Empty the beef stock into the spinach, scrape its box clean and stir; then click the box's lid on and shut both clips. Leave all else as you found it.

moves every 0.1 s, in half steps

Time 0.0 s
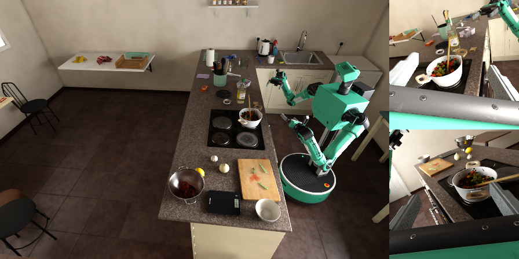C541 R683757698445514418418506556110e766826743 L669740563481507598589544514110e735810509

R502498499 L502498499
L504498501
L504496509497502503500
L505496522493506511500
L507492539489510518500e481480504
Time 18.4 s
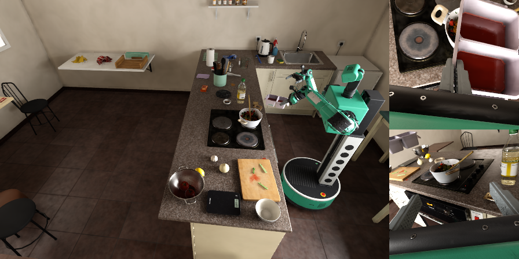C541 R736757726413514452453506588110e830826730 L668741601439572533548500588003e711697492

B495527502
B496520502
B497514501
B498509501
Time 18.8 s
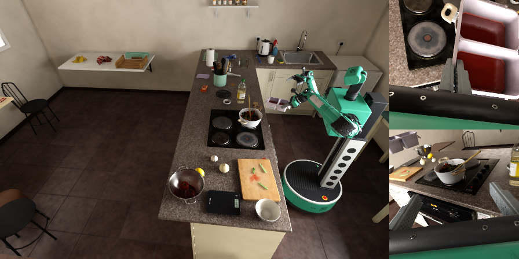C541 R735757718413514452453506588110e829826721 L668740592439572533548500588003e711697482

hold
hold
L504496501
hold
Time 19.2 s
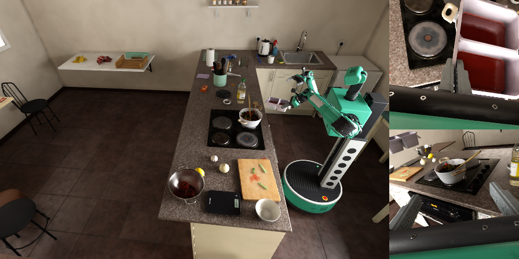C541 R735757718413514452452506588110e829826720 L668740592439572533547500588003e711697481

hold
hold
R463506485493498486460 L481504504
R422514475486496474460 L458512511504500501500
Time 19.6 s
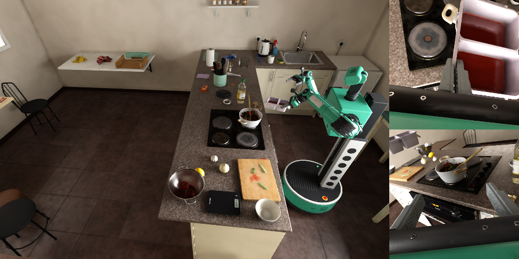C541 R730758716415517450452512587089e828824722 L665741592439572533547500588003e710698481

R400518470481496467460 L445518514504500499500
R403518468482498465460 L445518514504500499500
R407516467482498465472 L450514513e479508520
R407514467481498467500e447418567 L452512513504500501500e480508522
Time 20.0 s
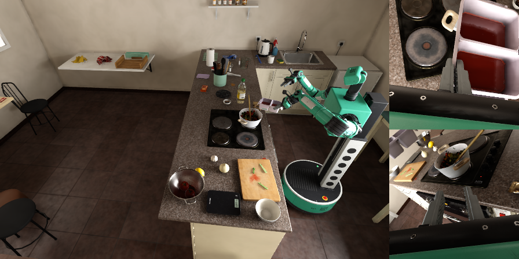C541 R709762709422531445456535582032e822809737 L653745596440572534547498588003e705701485

R405516467481498467500e432420560 L452512513506500499500e478510522
R407516469483498467500e417432546 L448514512
R405514469481498467500e399452527 L448514512
R407514469481498467500e383476509 L450514513504500501500
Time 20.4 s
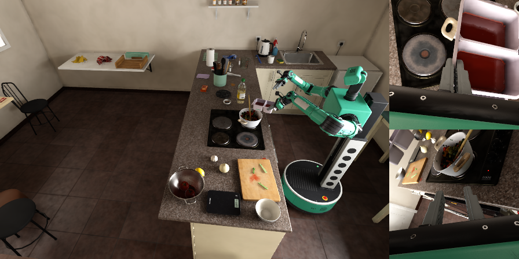C541 R688766703433541438465556575032e805795747 L642749599440572535547496588003e701703489

R407514469481498467500e375492490 L450514513
R407514467481496467500e370502477 L450514513504500499500
R406512465481496467500 L450514513506500499500
R404514464481496467500 L450514513
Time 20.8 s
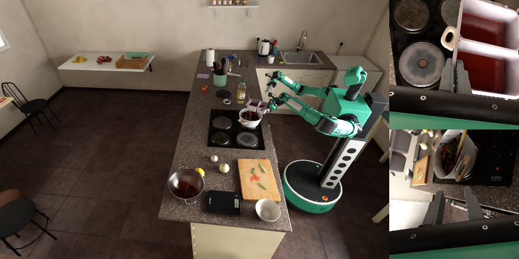C541 R668770697446547430478572566032e780794743 L631753603441572537547493588003e696706494

R405512467483498467500 L450514511504500501500
R407512467483498467500 L452512513504500499500
R407510467481498467500 L452514513
R413510467483498467500 L454512513504500501500
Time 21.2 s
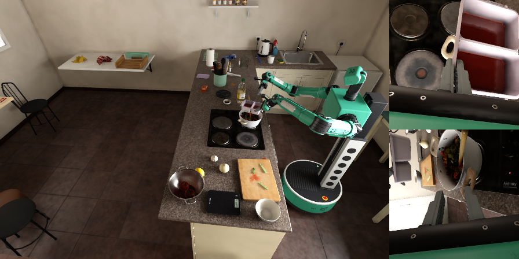C541 R648773690459549423496584555032e756790734 L620757606442572538547492588003e691710499

R444506476491498479500 L471506508
L492498500504500501500
Le499496506
hold
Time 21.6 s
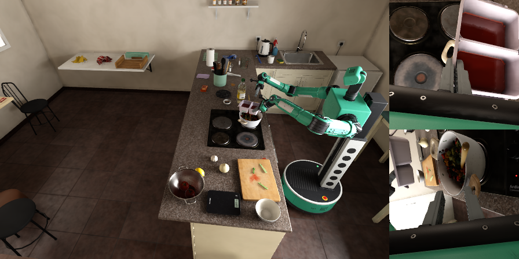C541 R644774688463549421501585553032e748787730 L617757606442572538547491588003e690711501

hold
hold
hold
R502496499 L502496499
